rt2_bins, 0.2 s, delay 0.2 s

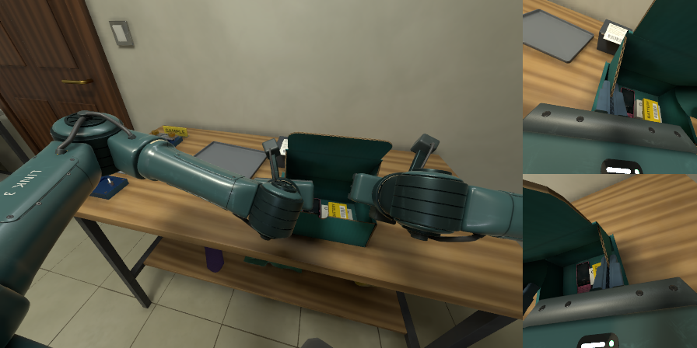R 491 -129 129, 81 -4 -59, -9 -99 -6, 2. L 494 52 114, 88 3 -48, 6 -100 6, 3. Base. Camera 115 20 411, 79 19 -58, 23 -97 0

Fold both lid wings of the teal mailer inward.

0 127 128 128 128 128 128 247 128 129 127 128 126 126 247 128 128 128
